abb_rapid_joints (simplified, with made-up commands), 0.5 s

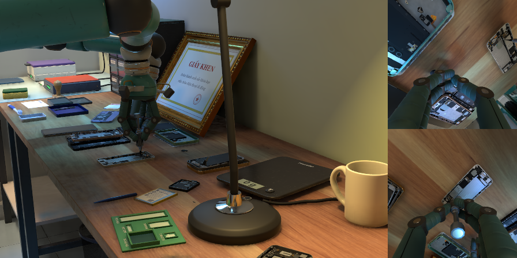R joints 116 52 -89 100 95 -76 -64, 504 -80 65, 0 0 -100, -73 69 0, 4, tips 0 -10 145, 12 11 146, -12 12 146. L joints 103 39 -73 67 -78 90 -89, 549 66 34, -28 -12 -95, -70 -65 29, 0, tips 0 6 145, 12 -4 146, -12 -3 146. Torso joints 381. Base. Camera 71 -1256 391, 43 87 -25, 89 -45 -2
T_ROB_R: MoveAbsJ [116.1,51.5,-89.0,99.9,94.8,-76.4,-63.9], v10, fine, tool0;
T_ROB_R: g_MoveTo 3.7;
T_ROB_R: Set_thumb [0.0,-9.7,145.2];
T_ROB_R: Set_index [11.5,10.6,146.0];
T_ROB_R: Set_middle [-11.5,11.5,145.5];
T_ROB_L: MoveAbsJ [103.5,39.2,-73.4,66.8,-78.3,89.7,-88.7], v10, fine, tool0;
T_ROB_L: g_MoveTo 0.0;
T_ROB_L: Set_thumb [0.0,5.7,145.1];
T_ROB_L: Set_index [11.5,-3.9,146.2];
T_ROB_L: Set_middle [-11.5,-3.2,146.3];
Set_torso [380.8];
Set_base [0.0,0.0,0.0];

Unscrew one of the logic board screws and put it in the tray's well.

T_ROB_R: MoveAbsJ [115.2,51.0,-87.9,99.1,94.4,-77.0,-121.0], v10, fine, tool0;
T_ROB_R: g_MoveTo 0.0;
T_ROB_R: Set_thumb [0.0,9.3,135.2];
T_ROB_R: Set_index [11.5,-3.4,140.0];
T_ROB_R: Set_middle [-11.5,-4.5,138.5];
T_ROB_L: Set_thumb [0.0,3.9,144.4];
T_ROB_L: Set_index [11.5,-2.4,145.4];
T_ROB_L: Set_middle [-11.5,-1.6,145.9];
